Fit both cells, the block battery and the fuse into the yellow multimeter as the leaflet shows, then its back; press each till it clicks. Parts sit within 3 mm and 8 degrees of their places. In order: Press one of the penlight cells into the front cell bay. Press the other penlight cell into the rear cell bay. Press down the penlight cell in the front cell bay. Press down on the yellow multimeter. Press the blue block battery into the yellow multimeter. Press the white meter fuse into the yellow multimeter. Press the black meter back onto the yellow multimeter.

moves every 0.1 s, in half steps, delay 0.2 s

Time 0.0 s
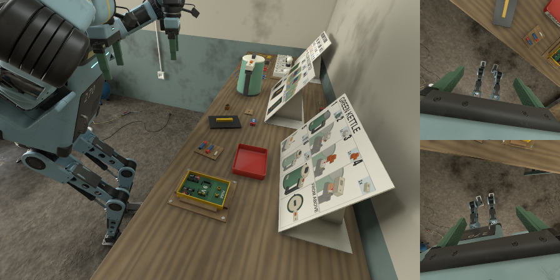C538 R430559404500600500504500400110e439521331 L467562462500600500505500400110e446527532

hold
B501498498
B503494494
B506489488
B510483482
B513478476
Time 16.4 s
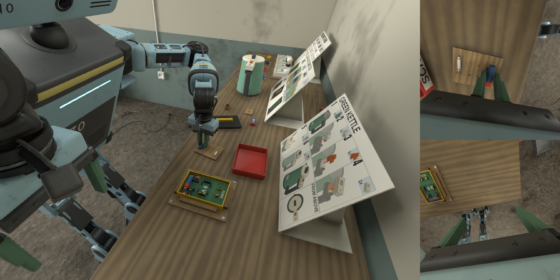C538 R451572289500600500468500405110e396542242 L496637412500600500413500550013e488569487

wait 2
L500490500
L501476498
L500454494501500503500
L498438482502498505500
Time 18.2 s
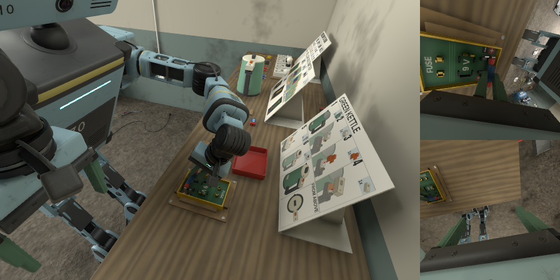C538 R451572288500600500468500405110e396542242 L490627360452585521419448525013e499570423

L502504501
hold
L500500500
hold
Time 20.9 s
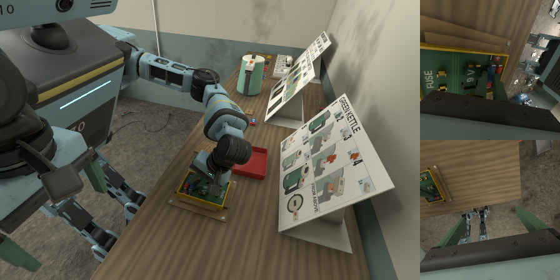C538 R451572288500600500467500405110e396542242 L490633358449584517420446528013e498575422

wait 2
L502500501501500498510
L500500500501500498505
hold
L502504501
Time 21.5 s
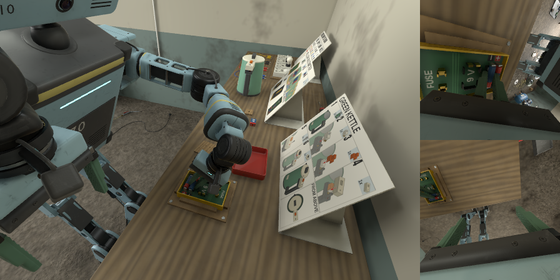C538 R451572289501600500467500405110e396542242 L490633358450585517420447528014e498575422

hold
hold
L504492500
L506480500e503482499
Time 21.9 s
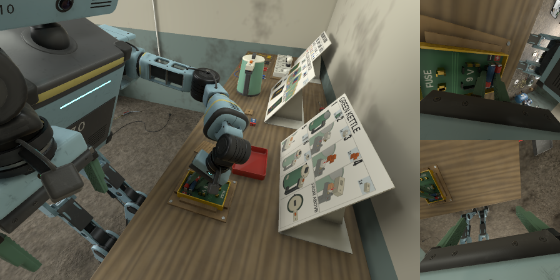C538 R451572289501600500468500405110e396542242 L489633358450585518420447528017e498575422

L510460502
L516446510
L527456531500498496500
L537474556499498491524
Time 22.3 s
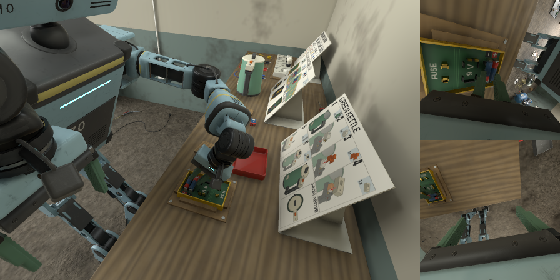C538 R451572288501600500468500405110e396542242 L491627359450585518420447528018e499572422

L551490581496498488500e513480581
L564498598495496485500e509480597
L570500607497496484500e501486601
L571502609497498484500e494488598
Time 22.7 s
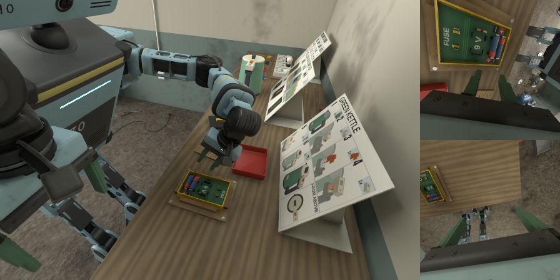C538 R451572288500600500468500405110e396542242 L503622376458590514415456527042e502566440

L569502608495498483500e488488596
L569502608495496483500e484488590
L570502611497496484500e477492585
L571500609497496484500e477492575
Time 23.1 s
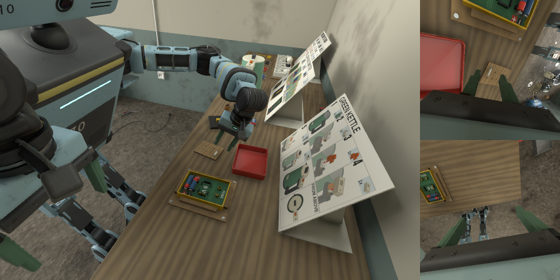C538 R451572288501600500468500405110e396542242 L516622396468594511410466527042e500564456

L570500607495498483500e474492569
L569502608495498483500e471496566
L571498609495496483500e469496561
L568502610495496483500e472498552
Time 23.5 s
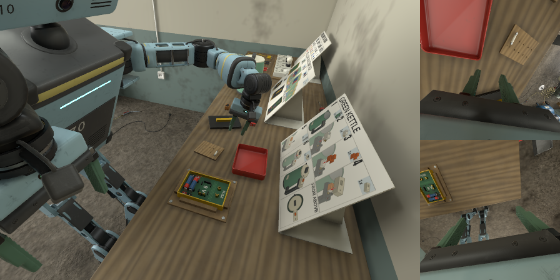C538 R451572288500600500468500405110e396542242 L532622420479598507406478525042e495562474

L571504609496496482500
L570508607495496483500
L560520597497496486500
L551528581499498487500
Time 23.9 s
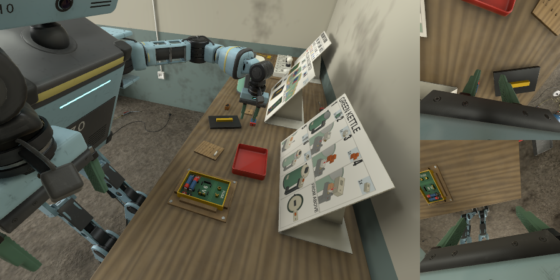C538 R451572289501600500468500405110e396542242 L547623444492600503403491523042e489562485

L536532554499498491500
L521530529498498493500
L509520510
L501510503
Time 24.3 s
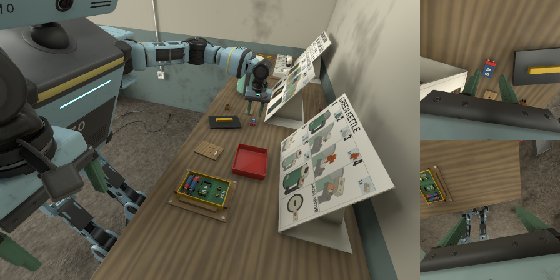C538 R451572289501600500467500405110e396542242 L557629460499600500402499521042e487565489

hold
hold
hold
L500500500
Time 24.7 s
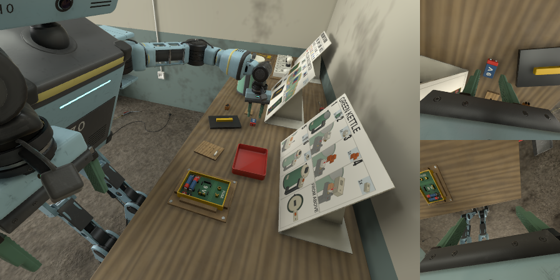C538 R451572289500600500468500405110e396542242 L558631460500600500402500521042e487566489

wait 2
L499508497500506500500
L500516496499510502500
L498522493499512502500e505500493
L500524494500510500500
L501520498
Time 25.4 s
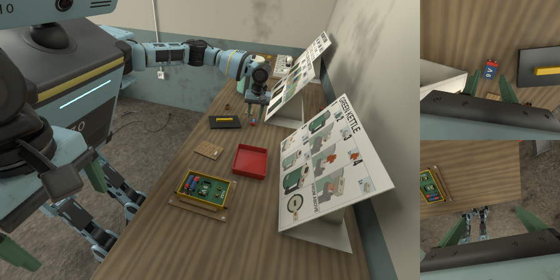C538 R451572289501600500468500405110e396542242 L557633460500600500403500525042e487567488

L498518499500502500500
L500510500
L500506500
hold
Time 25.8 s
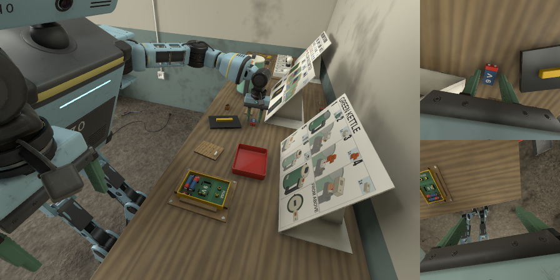C538 R451572289500600500468500405110e396542242 L557637459500600500404500529042e488567487

hold
L500500500500500500460
L500500500500500500460
L500500500500500500461
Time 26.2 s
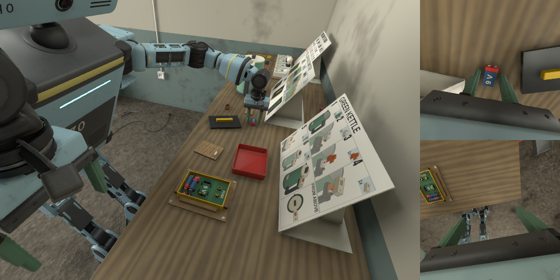C538 R451572289500600500468500405110e396542242 L557638459500600500404500529042e488568487

hold
hold
hold
L500492500
L500480500
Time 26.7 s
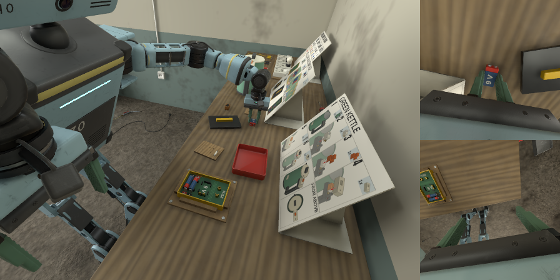C538 R451572289500600500468500405110e396542242 L557638459500600500404500529025e488568487

L498456495
L492438486
L480434467
L468444443498500499500
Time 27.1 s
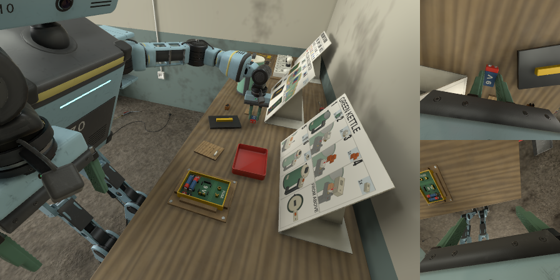C538 R451572289500600500468500405110e396542242 L557631458500600500404500529025e487566488

L456466418496502499500
L445486401496502499500e503492497
L438498390496502499500e509494488
L437500387497502497500e514498480
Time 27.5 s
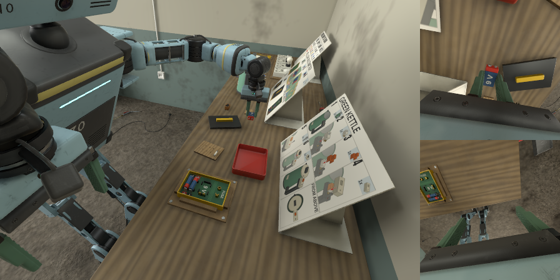C538 R451572289500600500468500405110e396542242 L549621444501600498405502530025e486562490

L437500387497500497500e519500471
L437502387496500499500e525500462
L439500388494502498500
L438500390
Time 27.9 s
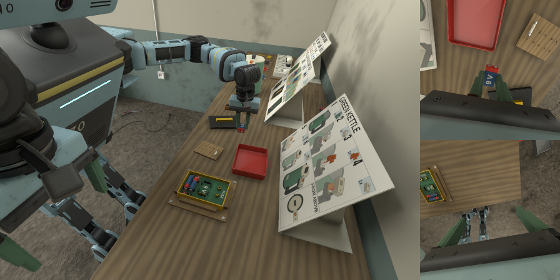C538 R451572289500600500468500405110e396542242 L535621420504600496405505530025e489562486

L437500387497502497500
L438500390497502497500e530500430
L438498390495502496500e528498425
L437498387e525502413
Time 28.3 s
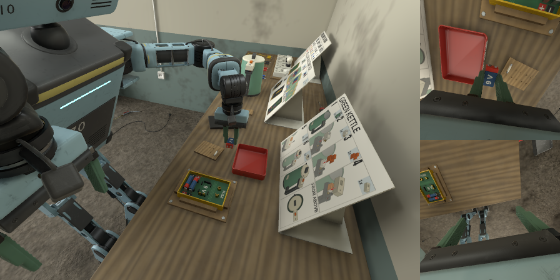C538 R451572289500600500468500405110e396542242 L521621395507600494406508532025e495563474

L437504387497500497500e521504408
L438508390497502497500e516506406
L446514403497502497500e509510412
L454518421496500499500e502512424
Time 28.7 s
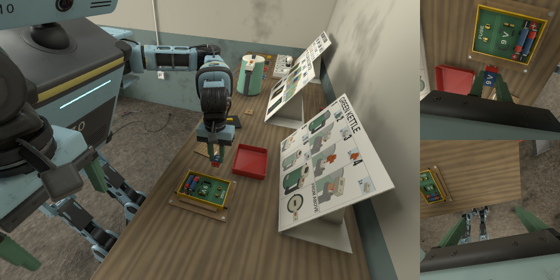C538 R451572289500600500467500405110e396542242 L507622371509599491406511532025e501563455

L469520446496500499500
L483518470
L493514489
L499506497
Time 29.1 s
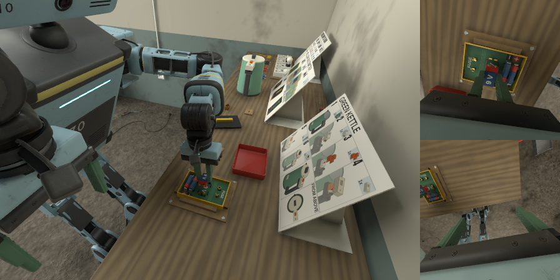C538 R451572288501600500468500405110e396541242 L498625356510599489406513532025e502565439

hold
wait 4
L502504501
L504510500
L504514500501498498500
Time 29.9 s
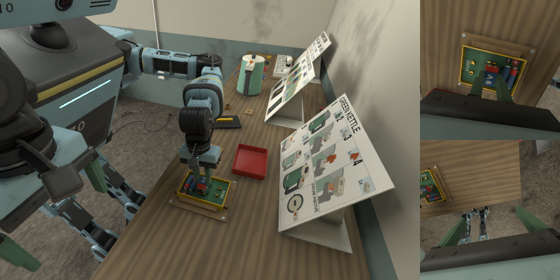C538 R451572289500600500468500405110e396541242 L498627355510599489406513532025e501566437

L504516500
L502514501
L499510502
L499506504
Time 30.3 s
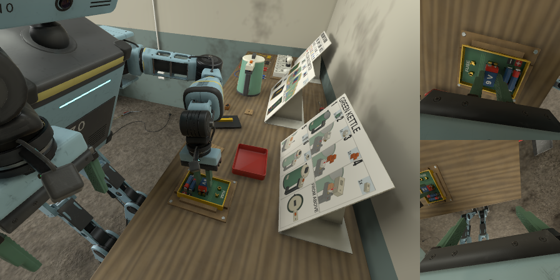C538 R451572288500600500467500405110e396541242 L499630355511599489406514531025e501568437

L499504504502500501500
L497506501509500510500
L500508500517500519500
L501510498515500516500
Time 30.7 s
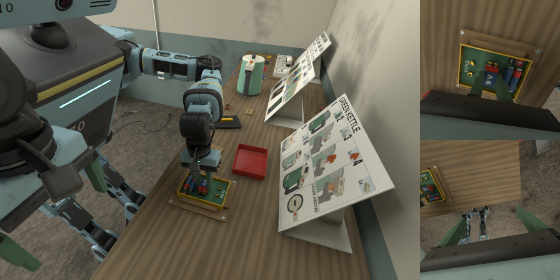C538 R451572289501600500468500405110e396541242 L499631355511599489406514532025e501568437

L501510498509500510500
L501514498504500506500
L501520498
L501524498500500500500
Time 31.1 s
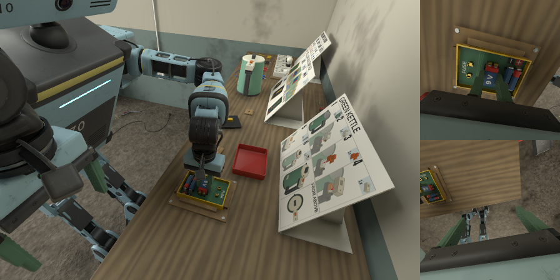C538 R451572289500600500468500405110e396541242 L499632355501600499405501532025e501569432

L501522498
L500524500
L500522500
L500516500
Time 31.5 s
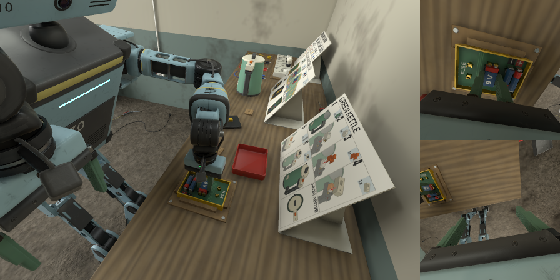C538 R451572289501600500468500405110e396541242 L499633355500600500405500532025e501570431

L500508500
L500506500
L501504498
hold
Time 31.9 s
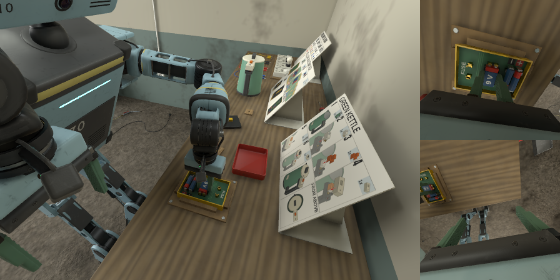C538 R451572289500600500468500405110e396542242 L499633355500600500405500532025e501570431

hold
L500500500
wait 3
L500500500500500500510
L500500500500500500506
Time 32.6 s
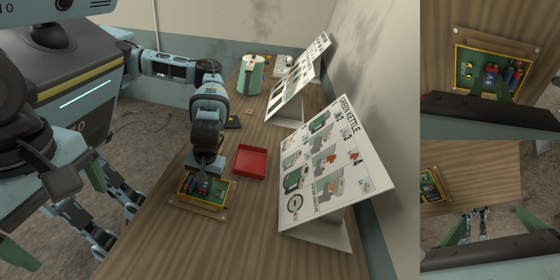C538 R451572288500600500467500405110e396541242 L499633355500600500405500533025e501570431

hold
hold
hold
hold
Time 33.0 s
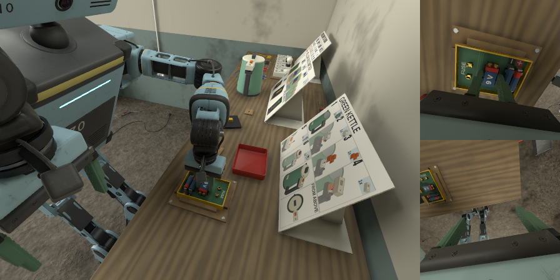C538 R451572289501600500468500405110e396541242 L499633355500600500405500533031e501570431

L500494500
L500482500500498500500
L499464502499494502500
L500452506497486501500
L504462518494466504500
L508478531490442509484
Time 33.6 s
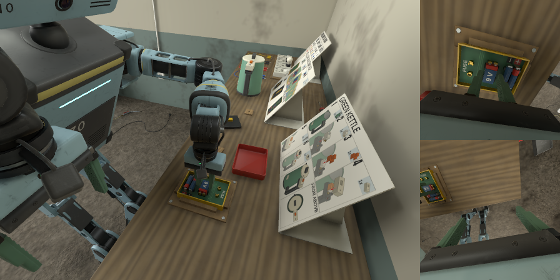C538 R451572288500600500468500405110e396541242 L499629355500600500405500531031e501568432

L510492542489422513500e500508568
L512498549487408517500e497508582
L511500551488404521500
L513500552488400526500
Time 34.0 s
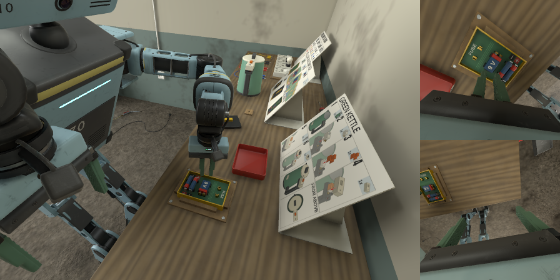C538 R451572288501600500467500405110e395541242 L501623362496600492401495490015e501567442

L513498552489400530500
L513500552492402533500e479512580
L513498552495404537500e476504576
L512498554496404539500
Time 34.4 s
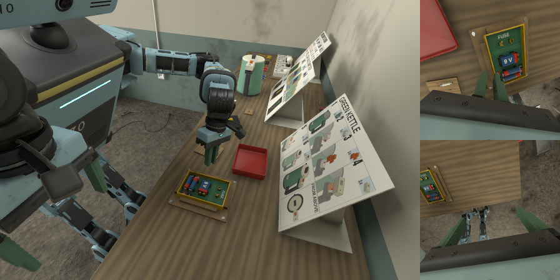C538 R451572288501600500468500405110e396542242 L503622373488597478436476427015e499571461

L514498554497406542500
L514500554500408547500
L513500552501410549500
L514504550502414552500e467500554
